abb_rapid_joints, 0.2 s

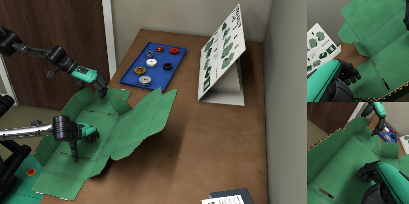R joints 50 21 -47 62 79 -72 -70, 537 -78 796, 0 1 -100, 2 100 1, 83, tips 15 -4 124, 21 94 125, 3 93 124, -12 95 122, -28 96 107. L joints 0 21 -16 115 -2 -56 26, 491 178 819, 25 0 -97, -97 2 -25, 47, tips 15 -15 124, 21 -77 125, 4 -77 125, -12 -78 122, -28 -80 109. Torso joints 287. Base. Camera 966 -794 1656, -18 75 -64, 97 23 0
T_ROB_R: MoveAbsJ [49.9,20.9,-46.5,61.5,78.5,-72.1,-70.2], vmax, fine, tool0;
T_ROB_R: g_MoveTo 82.5;
T_ROB_R: Set_thumb [15.1,-3.9,123.8];
T_ROB_R: Set_index [20.7,94.0,125.0];
T_ROB_R: Set_middle [2.6,93.4,124.0];
T_ROB_R: Set_ring [-12.5,94.7,121.9];
T_ROB_R: Set_little [-27.6,95.8,106.6];
T_ROB_L: MoveAbsJ [0.4,20.8,-16.4,114.9,-1.8,-56.3,26.1], vmax, fine, tool0;
T_ROB_L: g_MoveTo 47.1;
T_ROB_L: Set_thumb [14.7,-15.1,124.3];
T_ROB_L: Set_index [21.2,-77.5,125.3];
T_ROB_L: Set_middle [3.9,-77.0,125.3];
T_ROB_L: Set_ring [-12.2,-78.4,121.5];
T_ROB_L: Set_little [-27.6,-80.3,109.2];
Set_torso [287.2];
Set_base [0.0,0.0,0.0];

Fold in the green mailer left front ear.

T_ROB_R: MoveAbsJ [49.8,20.4,-47.0,59.8,78.2,-72.0,-71.0], vmax, fine, tool0;
T_ROB_R: g_MoveTo 79.6;
T_ROB_R: Set_thumb [14.6,-1.0,124.3];
T_ROB_R: Set_index [20.5,93.6,125.1];
T_ROB_R: Set_middle [3.6,94.3,125.2];
T_ROB_R: Set_ring [-12.5,94.5,121.9];
T_ROB_R: Set_little [-27.6,96.5,106.7];
T_ROB_L: MoveAbsJ [7.9,18.1,-18.6,109.9,0.6,-62.9,24.5], vmax, fine, tool0;
T_ROB_L: g_MoveTo 45.8;
T_ROB_L: Set_thumb [15.2,-16.6,124.3];
T_ROB_L: Set_index [21.3,-77.7,125.3];
T_ROB_L: Set_middle [3.9,-76.9,125.4];
T_ROB_L: Set_ring [-12.3,-78.3,121.5];
T_ROB_L: Set_little [-27.5,-80.1,109.2];
Set_base [0.1,0.0,0.0];
